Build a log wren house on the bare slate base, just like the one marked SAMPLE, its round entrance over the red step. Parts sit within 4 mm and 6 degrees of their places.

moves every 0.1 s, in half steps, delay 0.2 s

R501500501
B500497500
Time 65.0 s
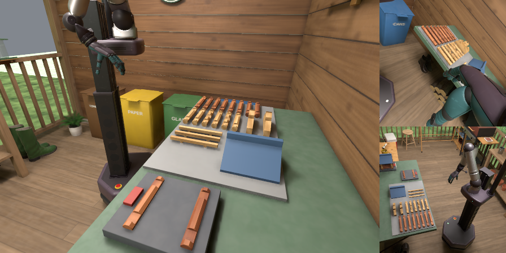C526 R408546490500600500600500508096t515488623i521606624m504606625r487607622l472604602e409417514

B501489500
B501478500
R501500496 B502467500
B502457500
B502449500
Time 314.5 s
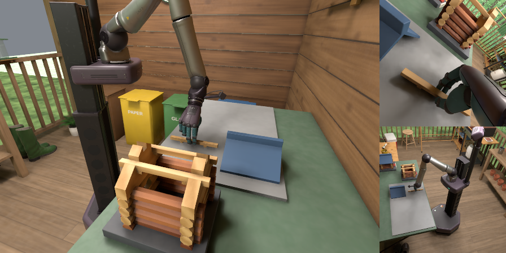C526 R507598422500600500468499405011t515533625i524559626m506559626r490540566l478539559e485463449

Rt502515494i498495497m500494496r500500497l501500498
Rt502520493i498493497m500492496
Rt502518494i498492497r500500497l501500497
R497488500t502516495r500500497
R497468500l500500498
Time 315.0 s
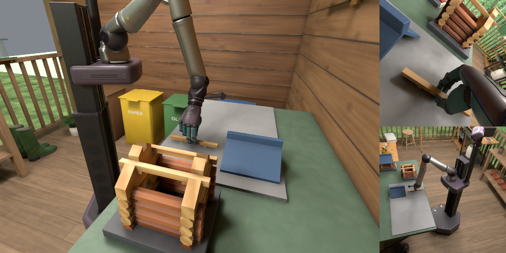C526 R507598422500600500468500405009t515535624i523559625m507559625r490540563l479540557e485464449

R500436497i499491497r500500497l500500498
R501406490501500499500
R506384476r500500497l500501498
R507378458503500500500
R512380438506500500500r499501498l500501498
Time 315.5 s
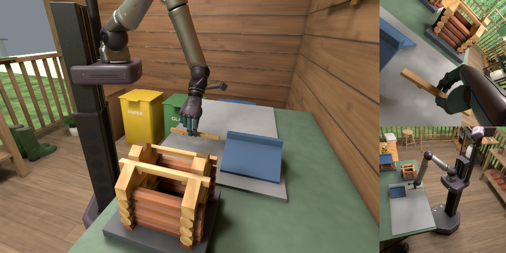C526 R507584420500600500468500405009t515534624i524558625m507559625r491540559l479540554e476452450

R515390423507500498500
R514400406507500498500
R512412396508500497500t502517494r500501499l500501499
R506424385508500497500
R501434378510500495500
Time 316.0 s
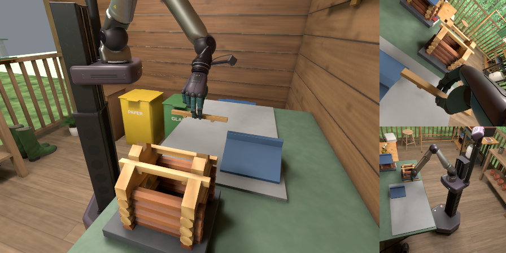C526 R511559400501600505468506405009t515535624i524558625m507559625r490541557l478541552e460441447

R495444373511500496500r500502499
R488452369512500495500
R478460368512500495500
R468466367514498493500
R460474371514498493500
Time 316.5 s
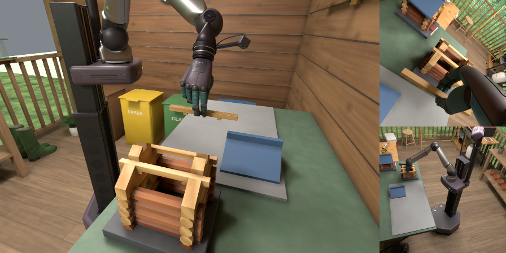C526 R510548375504599514468514406009t515535624i524558625m507559625r490543556l478542551e451445435

R448482371517500493500
R437492378517500493500
R427502387517500493500e464558438
R428512409512500495500
R439522436510500495500
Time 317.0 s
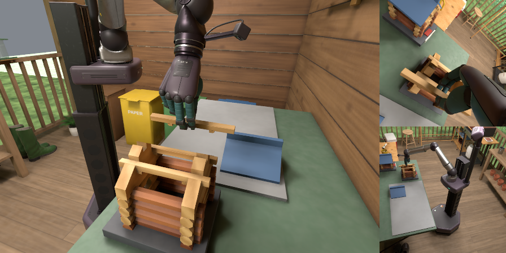C526 R499545347508596526470528409009t515535624i524558625m507559625r490543556l478542551e443456420

R460520464
R479512484
R490504496500500500500
hold
hold
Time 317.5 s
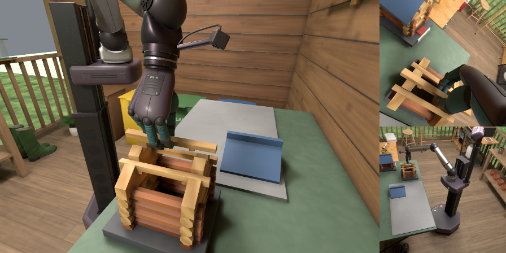C526 R490549338510595531470533410009t515535624i524558625m507559625r490543556l478542551e439462415

R499498501
R499502501
R499512501497502500500
R499520501
R500522503
R499516501499500501500
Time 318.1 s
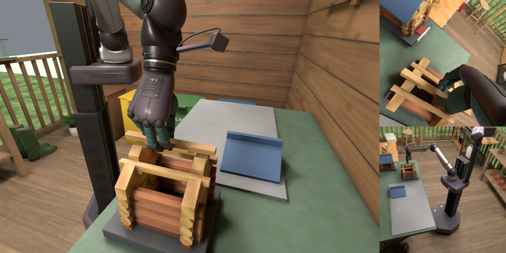C526 R490551338510595530470532410009t515535624i524558625m507559625r490543556l478542551e439462415

R499510499
R497504497496500502500
R499502501489500504500
R497502503486500504500
hold
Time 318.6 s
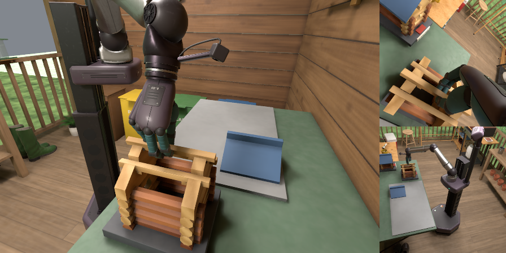C526 R490553338509596528469529409009t515534624i524558625m507558625r490543556l478542551e440463415

R497500503496500502500
hold
hold
R499502504485500505500
R501506508471500509500
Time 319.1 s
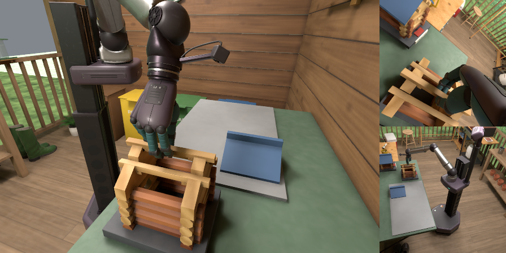C526 R490554338507597523469524408009t515534624i524558625m507558625r490543556l478542551e441461416

R502508513462500512500
R501510514462500512500i499493498
R501506511474500509500
hold
hold
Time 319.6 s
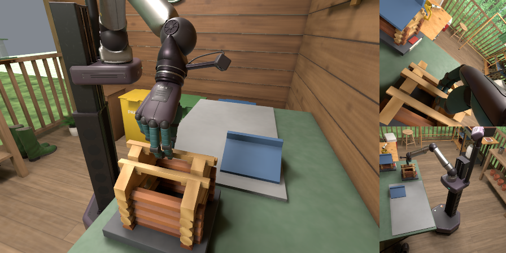C526 R490556339500600500468500405009t515535624i524559625m507559625r490543556l478542551e449456423

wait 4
R499500504
hold
hold
hold
Rt501508498i499496499m499496499
Rt500499500i500499500m500499500
Rt500498500i500502500m500502500
Rt500496500i500504500m500504500
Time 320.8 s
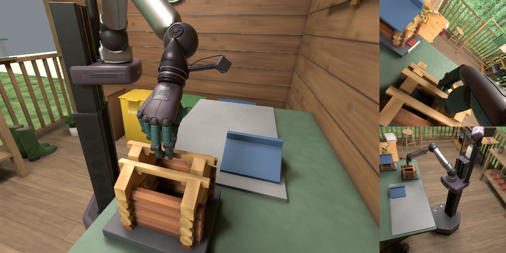C526 R490556339499600499468498405011t515534624i524559626m507559626r490543556l478542551e450455424

Rt500492500i500510500m500509500r500499502l500499501
Rt500493500i499509500m500508500r500497503l500500503
Ri499505500r500499505l500499504
Rm499501500r500499503
Rr500501505l501498505
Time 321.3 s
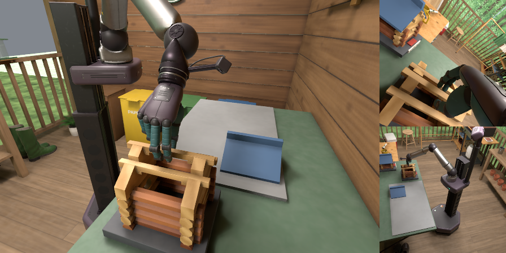C526 R491556339499600499468499405028t515526624i524569626m507569626r490541559l478541554e450455424

Rr500499505l501498503
R499488501r500499505l501499503
R497468503r500500502
R512450513r500500501l500500501
R535440533l500500501
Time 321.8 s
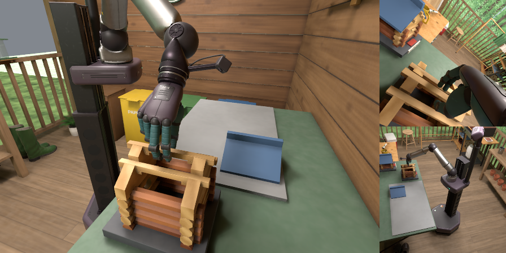C526 R491553339499600499468499405029t515525624i524569626m506568626r490540566l479539559e449455424

R562450557
R583472576
R592496584e552496532
R597512586e559506530
R596522585501500499500e560514526
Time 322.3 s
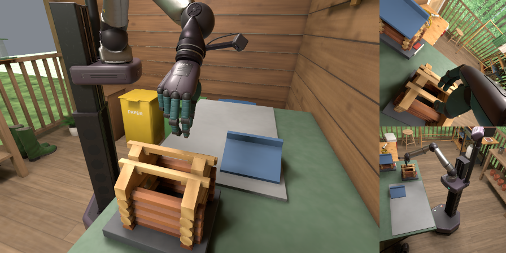C526 R506546353499600499468498405029t515525624i524569626m506568626r490540566l479539560e454450431

R595530586
R593534585
R593538585
R592540584
R590542582
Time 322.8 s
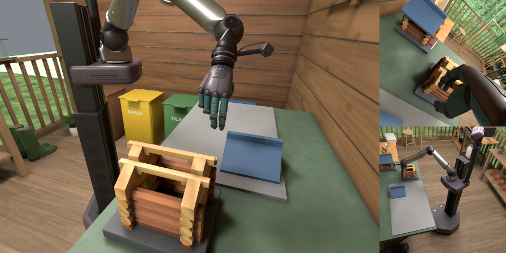C526 R526553369500600499468499405029t515525624i524569626m506568626r490540566l479539560e467455436

R590546582
R589550581
R587552580
R584552577
R572548566
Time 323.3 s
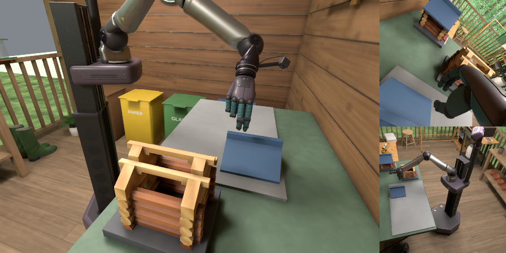C526 R546563387500600499468499405029t515525624i524569626m506568626r490540566l479539560e481466441

R554542551501498499500
R532532531
R514516515
R503506505500500500500
hold
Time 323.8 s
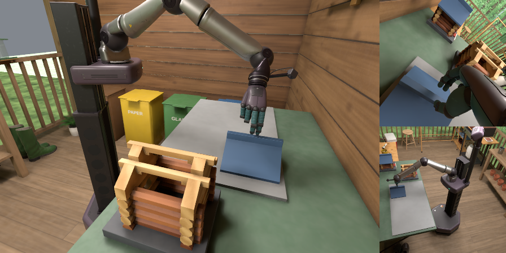C526 R558572397500600500469500405029t515525624i524569626m506568626r490540566l479539560e490476445

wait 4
R497496500
hold
hold
hold
R497516500
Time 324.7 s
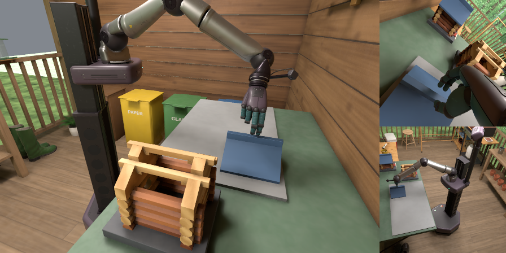C526 R558572397500600500468500405029t515525624i524569626m506568626r490540566l479539560e490476445

R497532500
R497542500
R499538501e513526506
R499524501
R497512503
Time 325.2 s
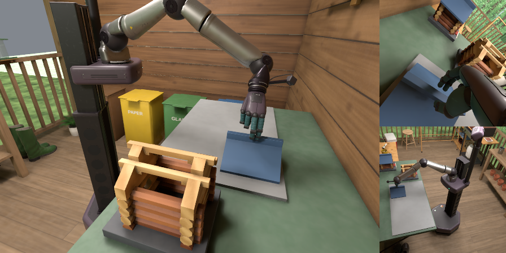C526 R558578397500600500468500405029t515525624i524569626m506568626r490540566l479539560e491480445

hold
hold
hold
Rt500504501i500494500m500495500
hold
Rt500505500i500493500m500494500
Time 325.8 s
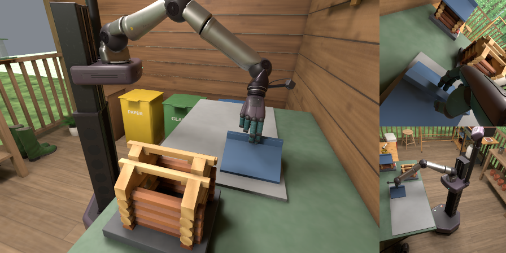C526 R558580397500600500468500405027t515526624i524568626m506567626r490540566l479539560e492481446

Rt500506500i500493500m500494500
Rt500506500i500494500m500494500
R499498501t500503499i500499499m500499499
Rt501511496i499493497m500495497r500500499l500500499
Rt502522492i498488496m500490495r500500497l501500497
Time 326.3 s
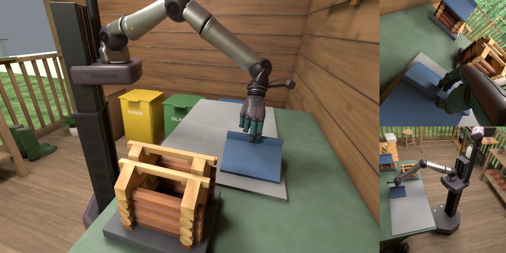C526 R558580397500600500468500405015t515531625i524561626m506561626r490540566l479539560e492481446

R499494501t503528488i497484494m499486493
R497476500r500500497l501501497
R496452499t503528488i497484494r500500497l501500497
R490420494l500500498
R482394490r500500497l500500498
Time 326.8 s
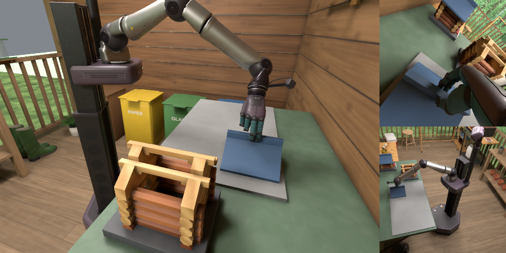C526 R558577397500600500468500405012t515533624i524560626m505560625r490540562l479540556e491479446

R475378480
R463374472r500501497l500501498
R452378460
R442386454
R431396445r499501498l500501499
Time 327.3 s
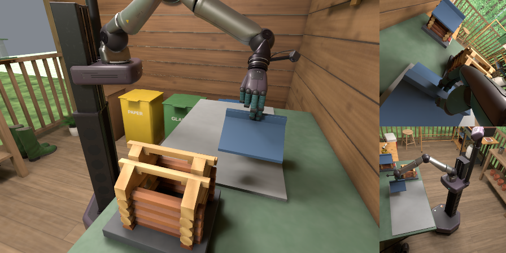C526 R551550391500600500468500405012t515533624i524560626m505560625r491541558l479540553e482463444

R424406438e439438491
R416416431e439446491
R412428427
R405440424m500487494r500502499l500501499
R403450419
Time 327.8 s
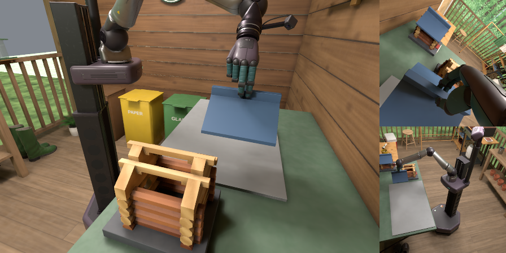C526 R536533378500600500468500405012t515533624i524560626m505560625r490542556l478541552e467450442

R399462418
R399472415
R396486416
R397498414
R397516417
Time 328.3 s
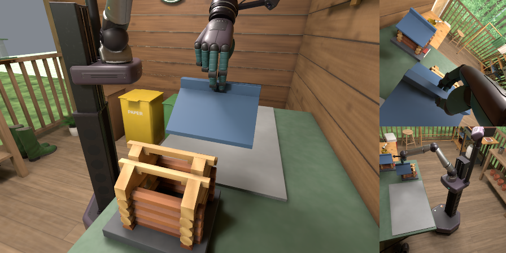C526 R514525359500600500468500405012t515533624i524560626m506560625r490543556l478542551e454444438

R400532420
R411554429
R427568441
R451572462e500526470
R472560480
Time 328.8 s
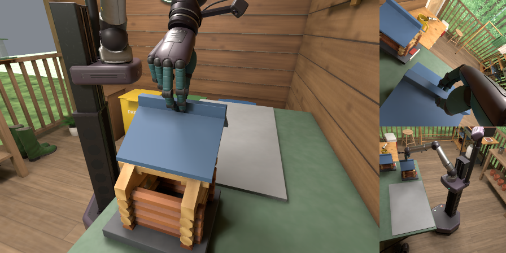C526 R492536341500600500468500405012t515533624i524560626m506560625r490543556l478542551e446447430

R488538495
hold
hold
hold
R499502501497502500500
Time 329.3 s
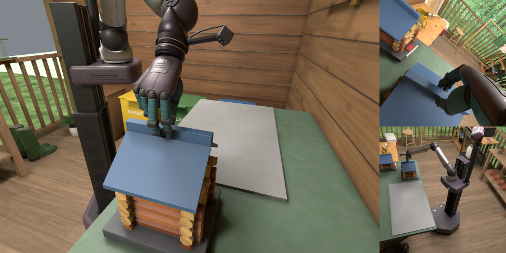C526 R490543339500600500468500405012t515533624i524560626m506560625r490543556l478542551e446450427

R500510503494504500500
R499518504
R499522504
R497522503499500499500
R497520503
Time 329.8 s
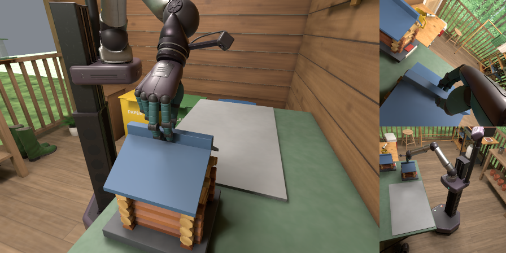C526 R491546339500600498467498406012t515533624i524560626m506560625r490543556l478542551e448451427

hold
hold
R499498501
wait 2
Rt502514495i499491497m500493497
Rt499500500i500499500m500499500
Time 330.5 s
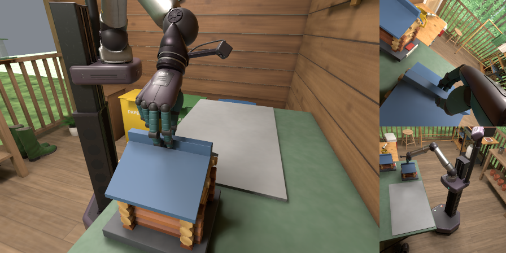C526 R491549339500600497467497406014t515532624i524560626m506560625r490543556l478542551e449452426

Rt500498500i500502500m500502500
Rt500497500i499504500m500504500
Rt500491499i500512499m500511499r500499502l500499501
Rt500487500i500515499m500514500r500496504l501497503
Rt500491500i500510499m500509500r500499505l501498506
Ri500504500r500499503l501498505
Rr500501505l500500502
